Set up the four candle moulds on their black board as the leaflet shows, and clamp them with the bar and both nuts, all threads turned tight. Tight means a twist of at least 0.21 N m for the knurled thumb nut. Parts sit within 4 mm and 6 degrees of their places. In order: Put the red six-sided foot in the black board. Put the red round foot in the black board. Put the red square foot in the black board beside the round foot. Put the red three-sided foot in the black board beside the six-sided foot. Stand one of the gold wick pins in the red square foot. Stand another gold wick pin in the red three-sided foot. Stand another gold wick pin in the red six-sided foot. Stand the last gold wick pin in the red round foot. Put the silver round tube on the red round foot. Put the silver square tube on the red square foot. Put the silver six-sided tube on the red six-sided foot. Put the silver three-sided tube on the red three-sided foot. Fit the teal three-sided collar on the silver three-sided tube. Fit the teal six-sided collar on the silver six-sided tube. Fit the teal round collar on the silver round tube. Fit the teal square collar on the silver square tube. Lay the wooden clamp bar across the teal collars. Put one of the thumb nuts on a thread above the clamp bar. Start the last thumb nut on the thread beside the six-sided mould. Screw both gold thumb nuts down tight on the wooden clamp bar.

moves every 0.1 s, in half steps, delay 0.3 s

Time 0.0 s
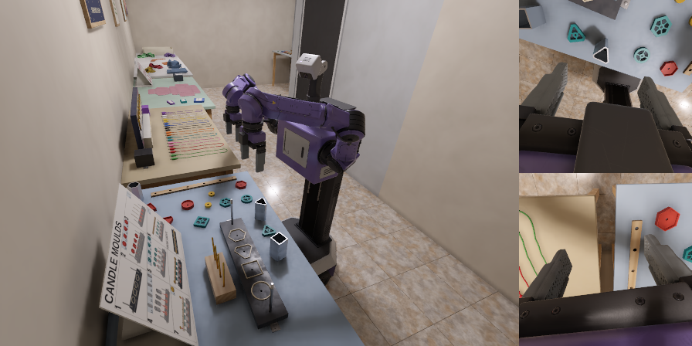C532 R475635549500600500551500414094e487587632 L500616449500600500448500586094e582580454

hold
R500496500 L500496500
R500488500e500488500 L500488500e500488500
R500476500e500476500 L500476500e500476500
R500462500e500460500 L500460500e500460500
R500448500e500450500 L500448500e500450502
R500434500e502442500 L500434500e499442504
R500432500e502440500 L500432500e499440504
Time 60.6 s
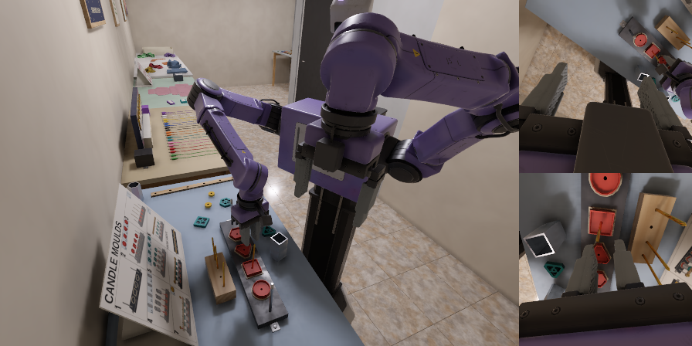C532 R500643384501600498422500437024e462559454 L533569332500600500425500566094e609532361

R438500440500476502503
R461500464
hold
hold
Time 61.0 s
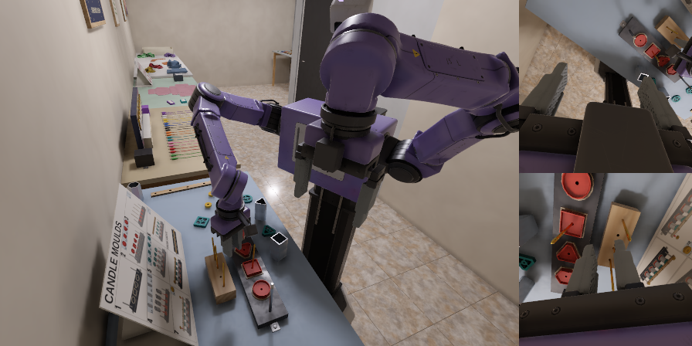C532 R486642371500600500435500424025e465562448 L533569332500600500425500566094e610532361

hold
hold
hold
hold
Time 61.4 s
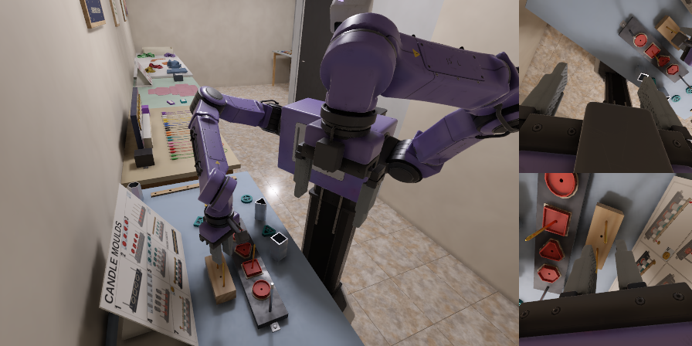C532 R482642368500600500438500421027e466563446 L533569332500600500425500566094e609532361

hold
R500512500500498500500
R500524500
R498540500
R498546500
R500544500
R500536500
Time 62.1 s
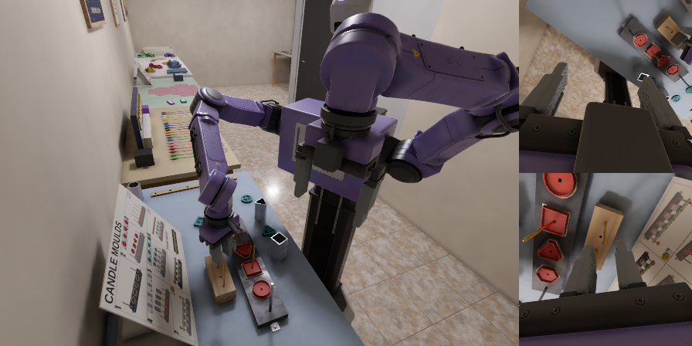C532 R482643368500600500439500421027e466564446 L533569332500600500425500566094e609532361

hold
R500512500
hold
hold
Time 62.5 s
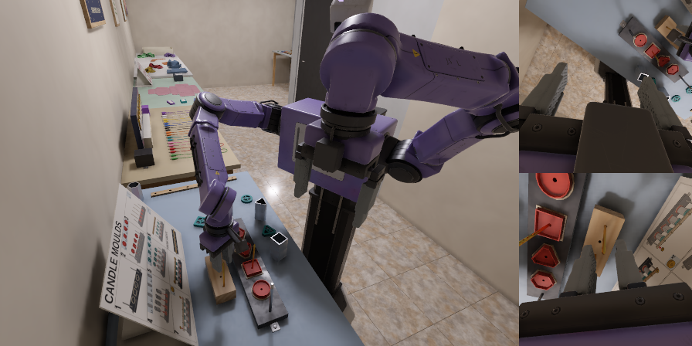C532 R482650368500600500439500421027e465567445 L533569332500600500425500566094e609532361

hold
R500500500500500500472
hold
hold
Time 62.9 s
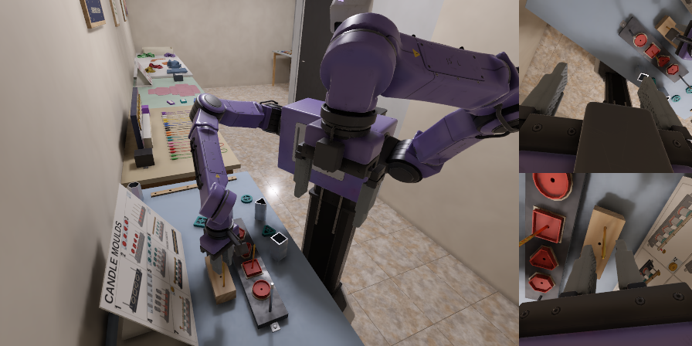C532 R482651367500600500439500421027e465568445 L533569332500600500425500566094e609532361

hold
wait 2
R500482500
R500462502e503474508
R503436504
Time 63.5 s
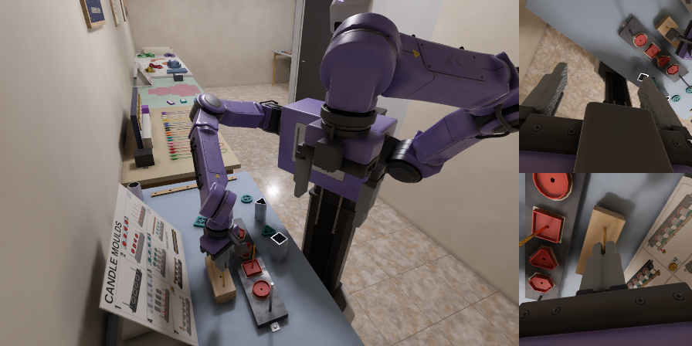C532 R482651367500600500439500421003e465568445 L533569332500600500425500566094e609532361

R503422508
R508430521500500498500
R513446540
R523470569500500498500
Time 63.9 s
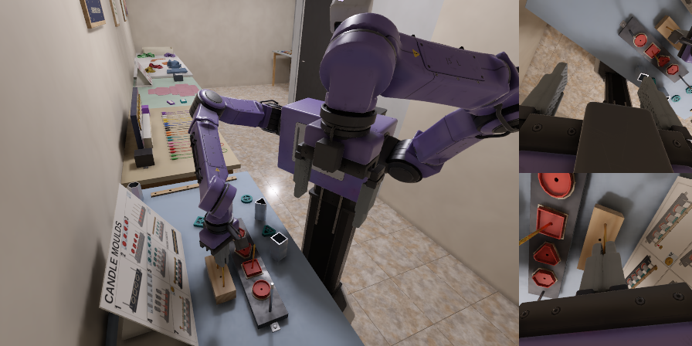C532 R482646368500600500439500421003e465565445 L533569332500600500425500566094e610532361

R529488594500500498500
R537502613500500498500
R541508625499500496500
R541510627
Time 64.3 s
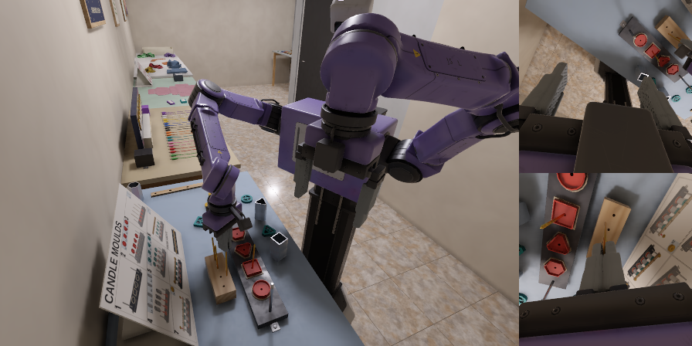C532 R485637374500600499439500421003e464559451 L533569332500600500425500566094e610532361

R540510623499500496500
R535508603
R526506579
R517506548
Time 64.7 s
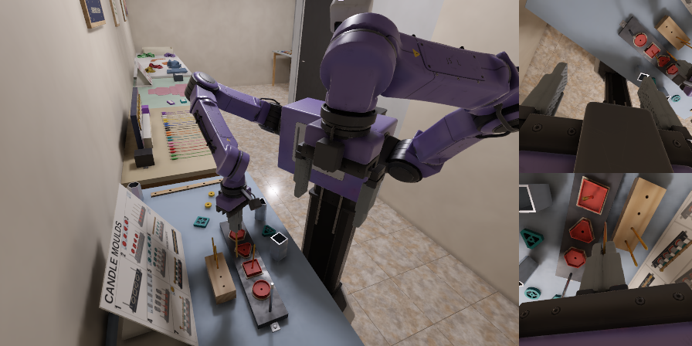C532 R490638393502600498439500421003e458556464 L533569332500600500425500566094e610532361

hold
R504502509500500500500
hold
hold
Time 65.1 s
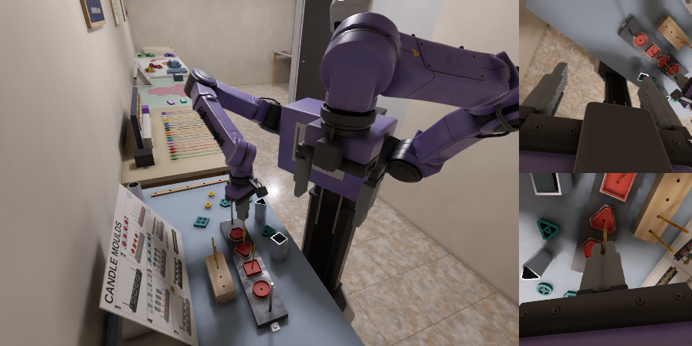C532 R494639405502600498439500421003e455556474 L533569332500600500425500566094e610532361

hold
R500514500
R498528500500500502500
R498534500
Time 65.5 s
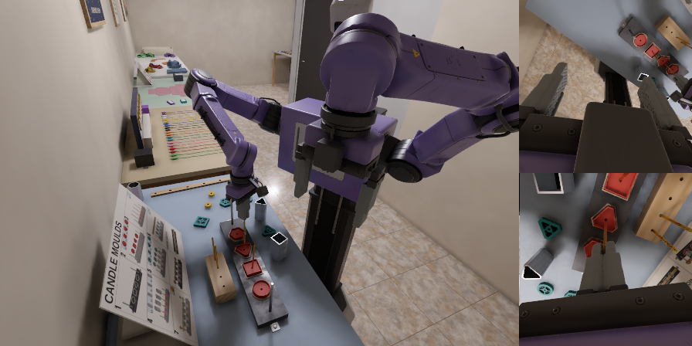C532 R495640405502600498439500421003e455556475 L533569332500600500425500566094e610532361

R498530498
R500526500
R500524500
R500526500
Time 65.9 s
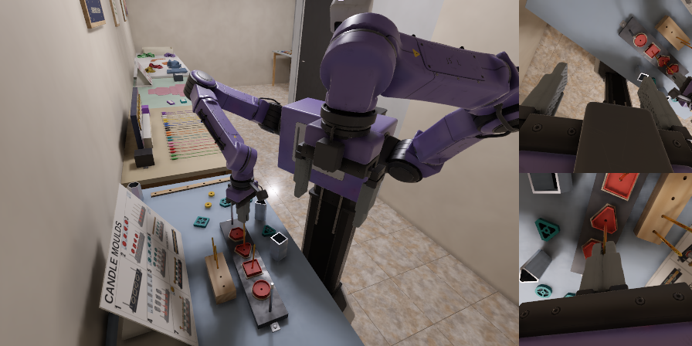C532 R495643405502600498439500421003e455557474 L533569332500600500425500566094e610532361

R500530500
R500530500
R500528500
R500520500
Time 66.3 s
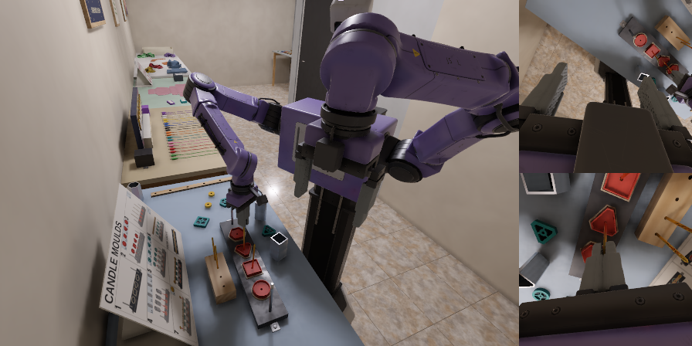C532 R495647405502600498439500421003e454558472 L533569332500600500425500566094e610532361

hold
hold
hold
hold
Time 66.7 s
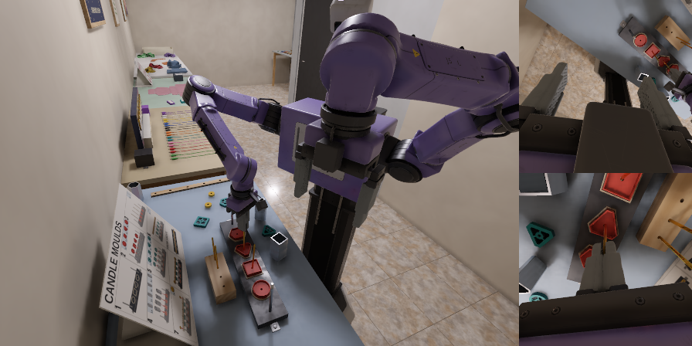C532 R494651405502600498439500421003e454560471 L533569332500600500425500566094e610532361

R500500500500500500518
R500498500
hold
R500494500
R500480500
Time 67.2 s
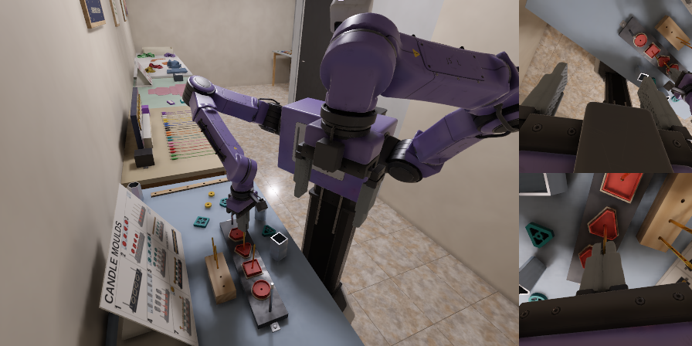C532 R494652405502600498439499421021e454560471 L533569332500600500425500566094e610532361

R498464500
R491450496500504500500
R479444487500508500503
R456456471502516500500
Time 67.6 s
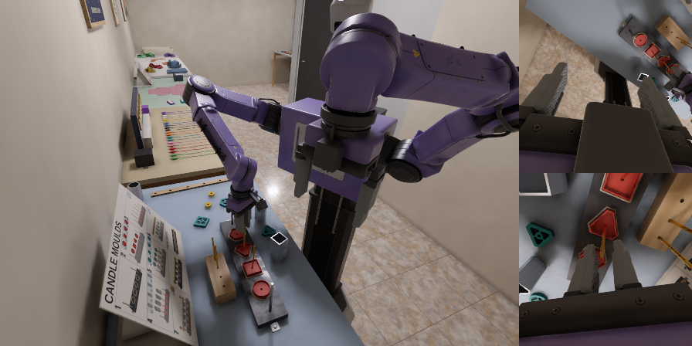C532 R494651405502600498439499421021e454560471 L533569332500600500425500566094e610532361

R433472455502524502500
R412488443502530502500
R403498436502534502500
R412500443502530502500
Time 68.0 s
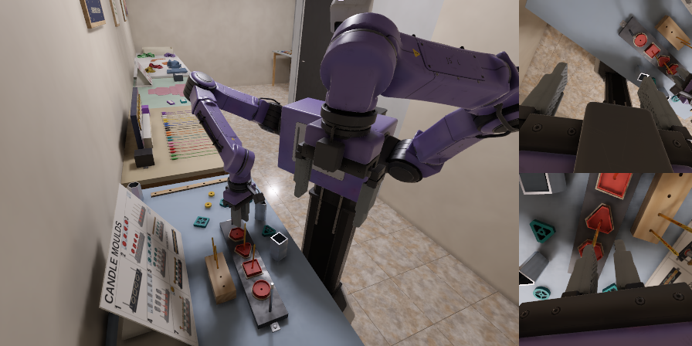C532 R492643404502600498436499423024e454557474 L533569332500600500425500566094e610532361

R431500455502524502503
R459500473
R479500485500508502500
hold
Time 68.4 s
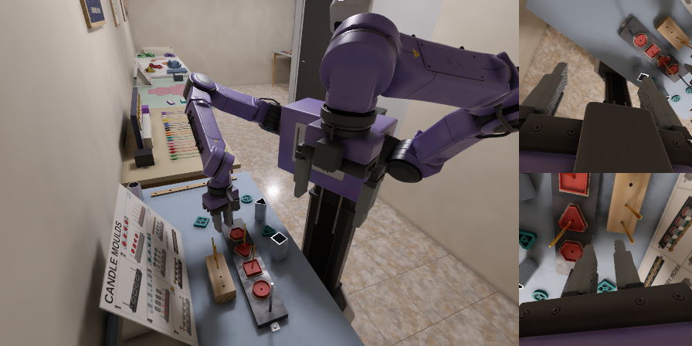C532 R478642395501600500424500435024e455558471 L533569332500600500425500566094e610532361

R498500498
hold
hold
hold
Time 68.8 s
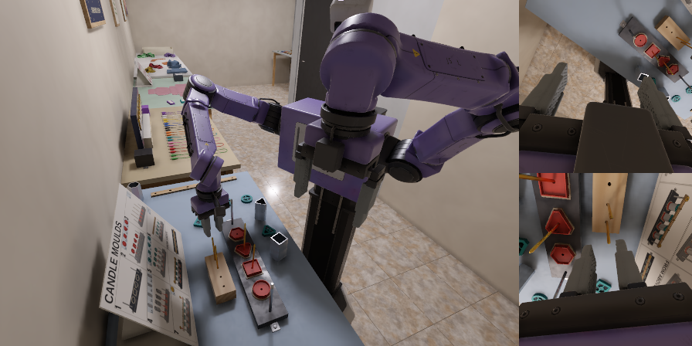C532 R473642391500600500420500440027e455559468 L533569332500600500425500566094e610532361

hold
R500512500
R500524502498498500500
R500538502
R500546502
R498544500500500500500
R500536500
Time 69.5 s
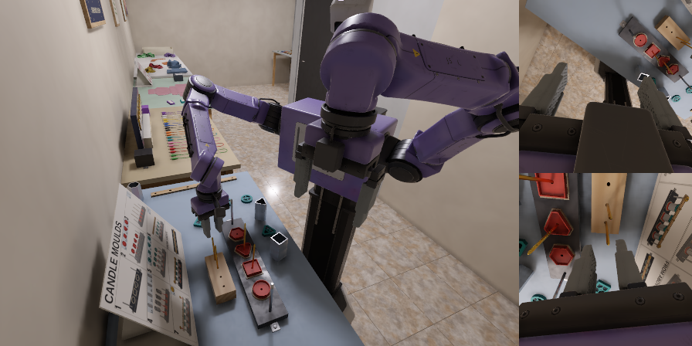C532 R473643391500600500420500440027e455560468 L533569332500600500425500566094e610532361

R500522500
hold
R500504500
hold
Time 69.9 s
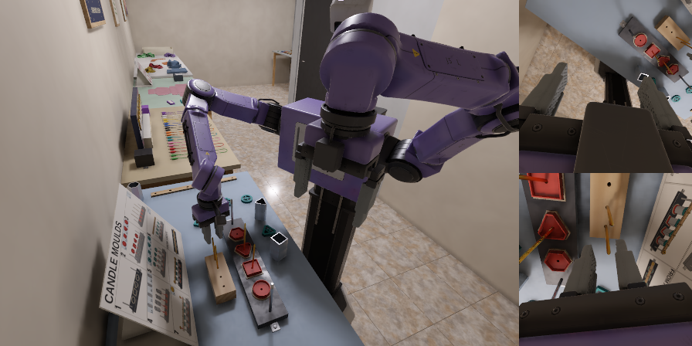C532 R473650391500600500421500439027e454563467 L533569332500600500425500566094e610532361

R500500500500500500472
R500500500
hold
hold
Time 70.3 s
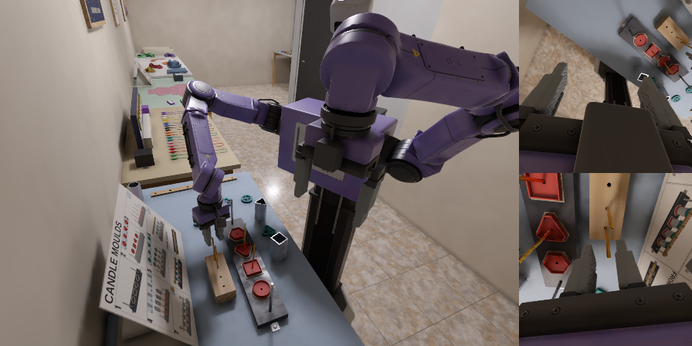C532 R473651391500600500420500439027e454563466 L533569332500600500425500566094e610532361

hold
hold
R500480500 L487518508500500500496
R500456502 L475538519500500500488
R503430504 L453566533500498500500
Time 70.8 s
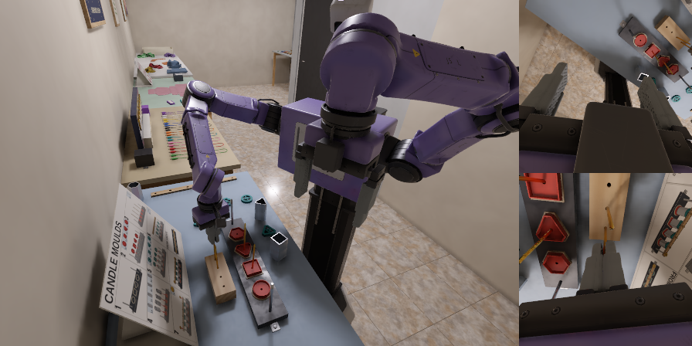C532 R473651391500600500420500439003e454563466 L533569332500600500425500566094e610532361

R506420511 L437588544500498500491
R514432532 L426604552e455518486
R524454557e500468555 L421614557500498500492e447522485
R540480586500500498500 L419618557500496500500e439524487
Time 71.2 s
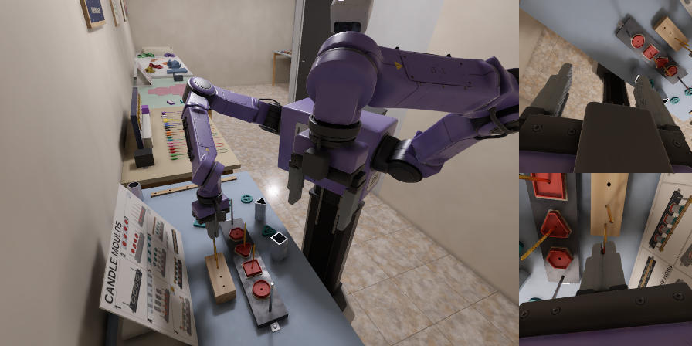C532 R473645391500600499420500439003e454561468 L529575335500600500425500566073e608532360

R550496611 L417620560500496502491e430524492
R559506626 L417620560e424528495
R559510628500500498500 L416620562500498502491e418532498
R552510610 L415620560e413536503
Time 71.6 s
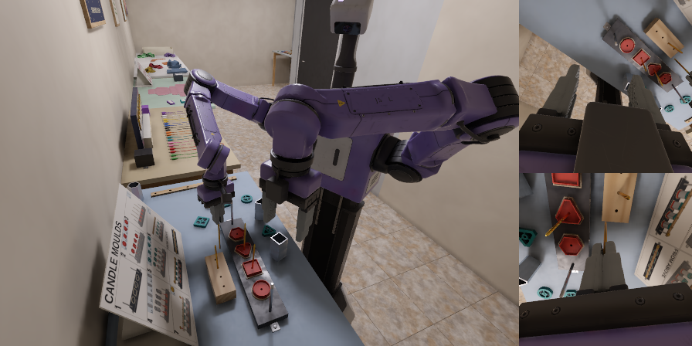C532 R477638400500600499420499439003e455556476 L516592343501600500424501565056e600535359

R542508586 L415620560500496502492e408542508
R526506554 L417620558e407546513
L417620558500496502492e406554517
L418618555e404560521
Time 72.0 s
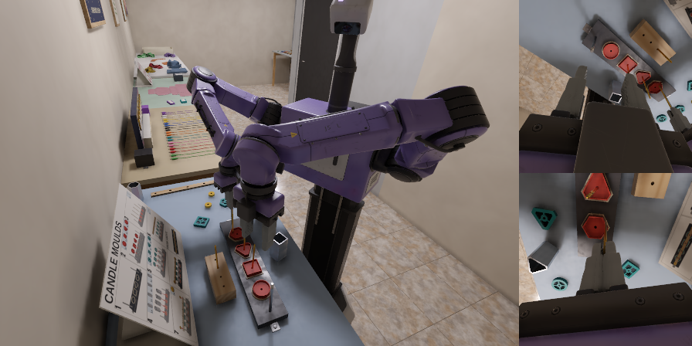C532 R486639420501600498420499439003e453557493 L502613354501600500423500563039e584541359

L420614555500498502496e407564525
L431598547498498502500e421560524
L446576538
L466546524
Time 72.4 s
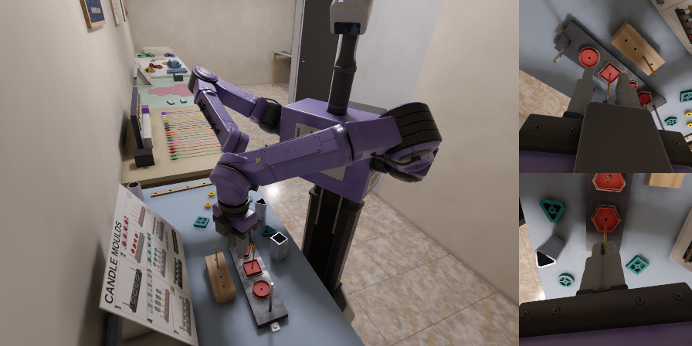C532 R488639424501600499420500439003e453557496 L491629361501600500422500562027e572548361

hold
hold
hold
L500502500
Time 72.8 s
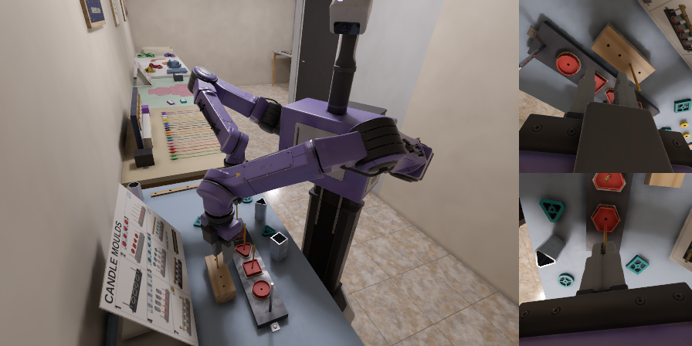C532 R488639424501600499420500439003e453557496 L483641367500600500421500562027e562556365

hold
R500502500
R500514500
R498528500
R498534500
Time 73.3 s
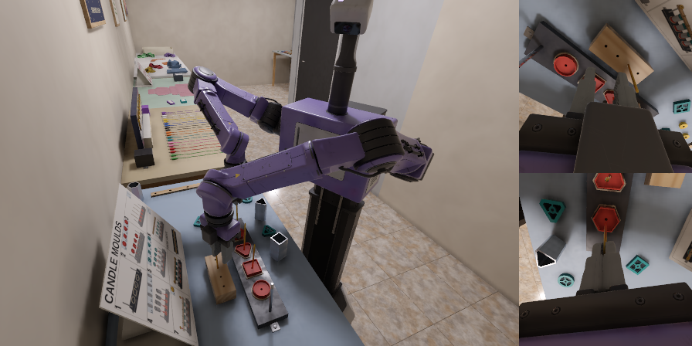C532 R488639424501600499420500439003e453557496 L482642368500600500421500562027e561556365

R498532500
R500526500
R500524500498502500500
R500526500
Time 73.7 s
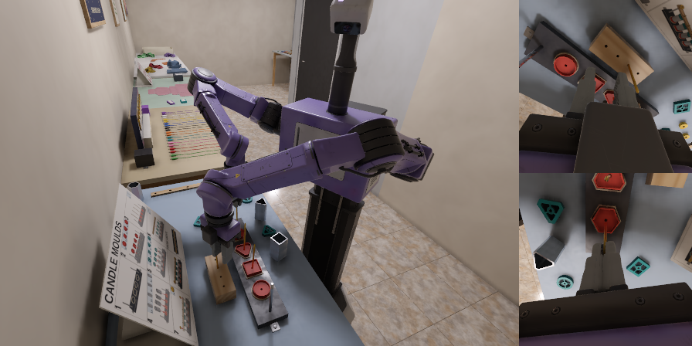C532 R488643424501600499420500439003e452558494 L482642368500600500421500562027e561557365

R502530502
R500532500500500500500
R500528500
R500520500
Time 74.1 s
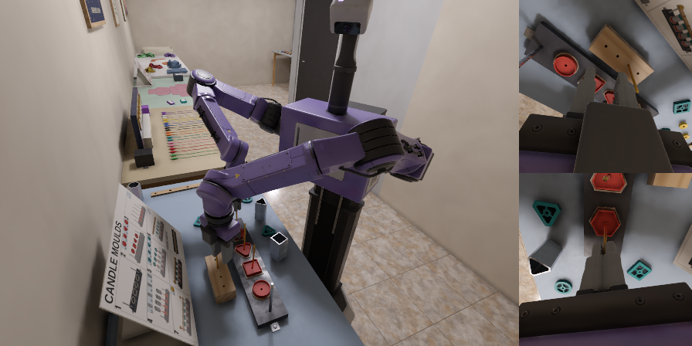C532 R488647424501600498420500440003e451560493 L482642368500600500421500562027e561556365

hold
hold
hold
hold
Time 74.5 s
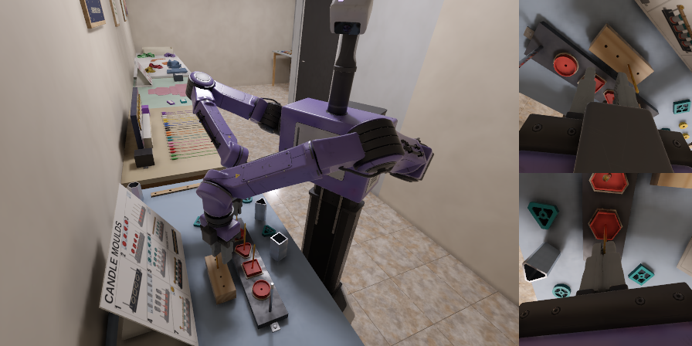C532 R488652424501600498420500440003e451561492 L482642367500600500421500562027e561556365

R500500500500500500518
hold
hold
R500496500
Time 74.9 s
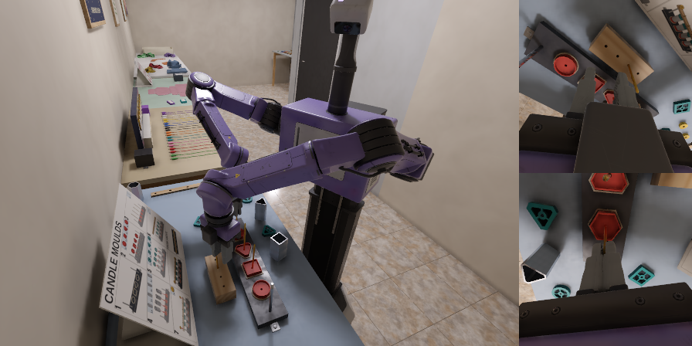C532 R488652424501600498420500440006e451561491 L482642368500600500421500562027e561556365

R500478500
R498458500
R488444502500496502500
R471442507502490502508
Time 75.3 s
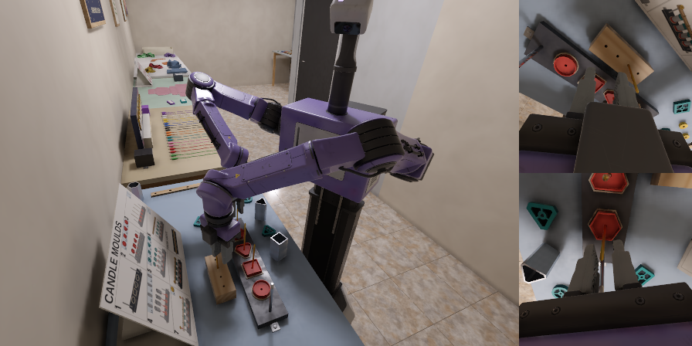C532 R487652424501600498420500440021e451561492 L482642368500600500421500562027e561557365

R439454511502480502500
R407470517505470503508
R382482523505460505500
R365490526505454505507 L498500502
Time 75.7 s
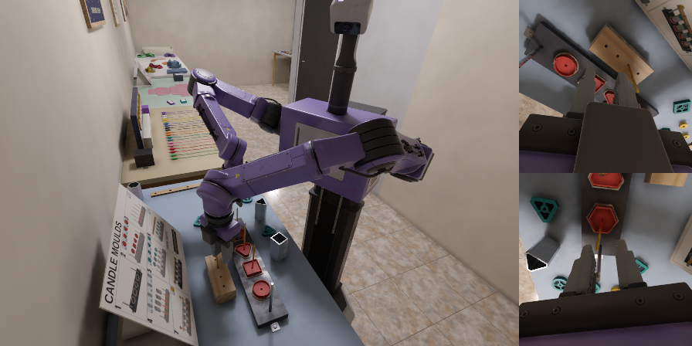C532 R485644424500600499422499438029e452559495 L482642368500600500421500562027e561557365

R357492528505452507500 L493500516
R353494530505452507506 L486500533
R351494531505452507500 L476500559
R349494531506450509507 L467502577
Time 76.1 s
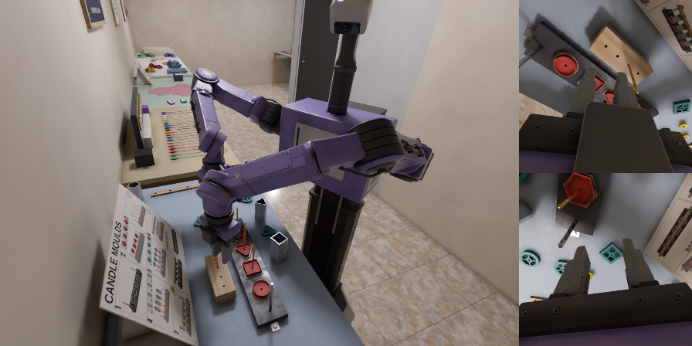C532 R467641428499600500436499423043e453560505 L482642368500600500421500562027e561557365

R349494529506450509500 L467502579
R349496529504450509506 L473502566
R348496527504450509500 L483500542
R350500527502452510505
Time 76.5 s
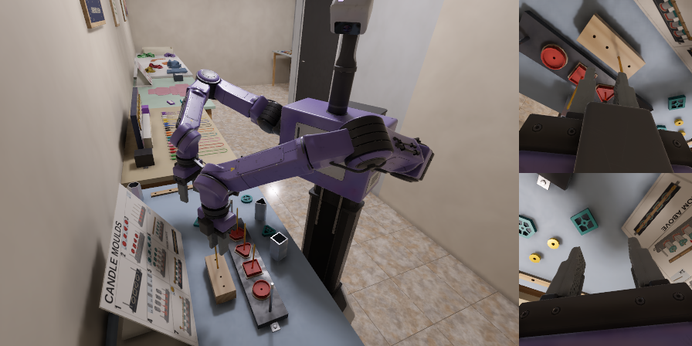C532 R445639432495600502458500409056e454562512 L479642376500600500421500562027e558557369

R352512526502452510500 L497500507
R358528523502454510500
R366544514502456510500
R376558500501460508500
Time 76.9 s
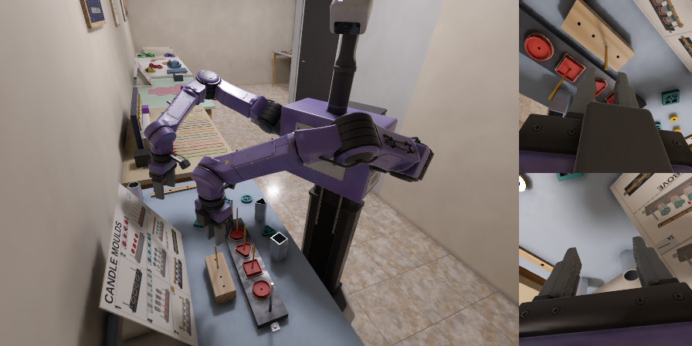C532 R422639437491600501483499401067e454563513 L476642383500600500421500562027e554557374

R383568482499462508500
R390572467499466508500
R408562462499470508500
R429550466499478506500
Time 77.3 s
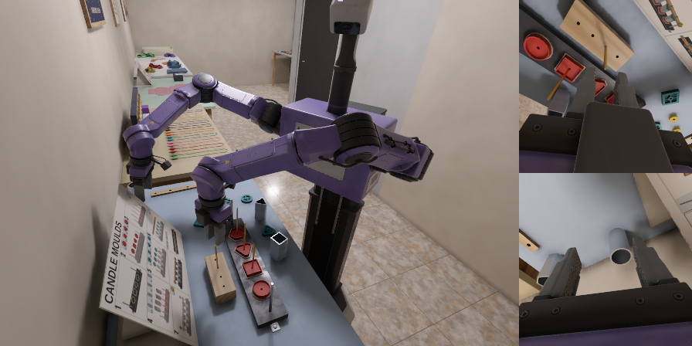C532 R401646439487599499506500400067e452565508 L476642383500600500421500562027e554557374

R455532478499486504500
hold
R491506494498496502500
hold
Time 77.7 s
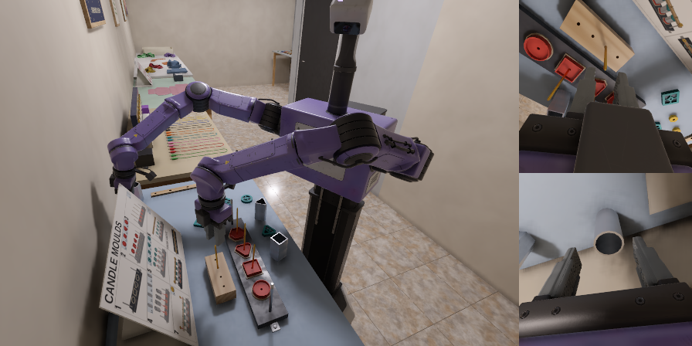C532 R387655434485599497521500402067e448570495 L476642383500600500421500562027e554557374

hold
hold
L500512500e499510494
L502524500502498500500
L502538500
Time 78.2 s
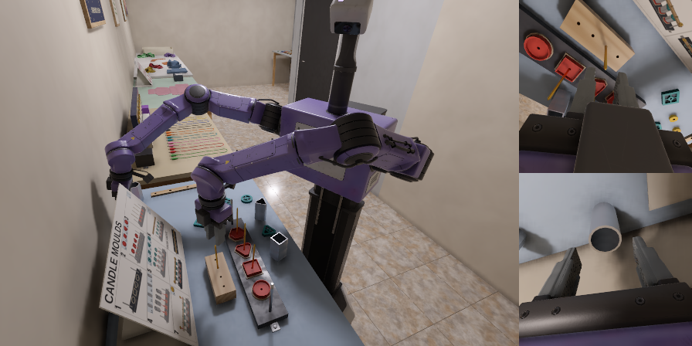C532 R385656433484599496524500403067e447572493 L476642383500600500421500562027e554557374

L502544500
L500544500
L500536502
L500522500
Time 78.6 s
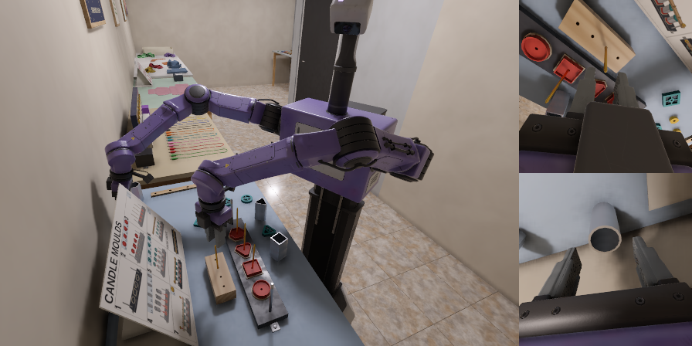C532 R385656433484599496524500403067e447572493 L476645383500600500421500561027e554559373

hold
hold
hold
L500500500500500500473
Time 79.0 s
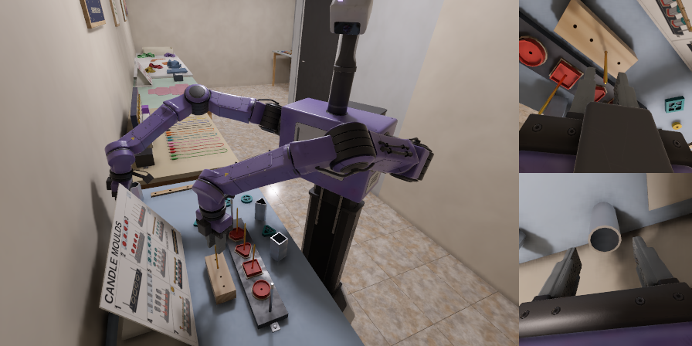C532 R385656433484599496524500403067e447572493 L476651383500600501421500561027e552562373

hold
hold
hold
hold
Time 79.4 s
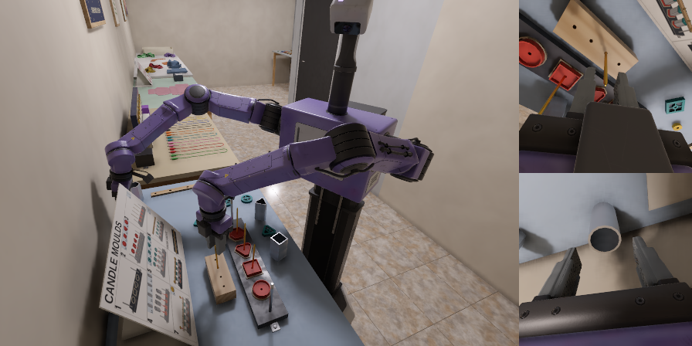C532 R385656433484599496524500403067e447572493 L476651383500600501421500561022e552562373

hold
L502478500
L502454500
L506430499
L515420495e527458493
L538432485498500500500e541450480
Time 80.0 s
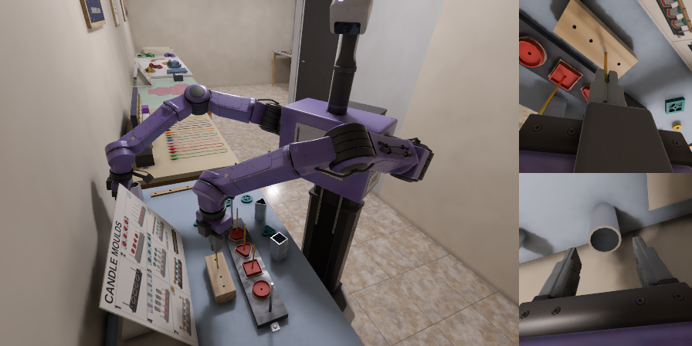C532 R385656433484599496524500403067e447572493 L476651383500600501421500561004e552562373

L562454475e557448467
L593480461498502500500e575444454
L617498451498502500500e592444447
L632506444496500501500e604446447
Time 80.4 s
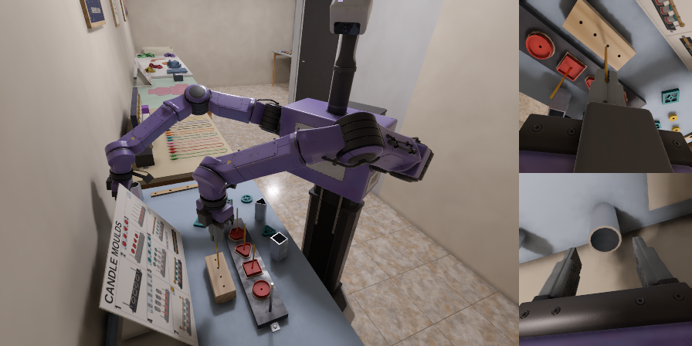C532 R385656433484599496524500403067e447573493 L478640382500600500421499561003e556555372

L636510445496500501500e609454450
L617510453
L591508465498500500500
L557506478
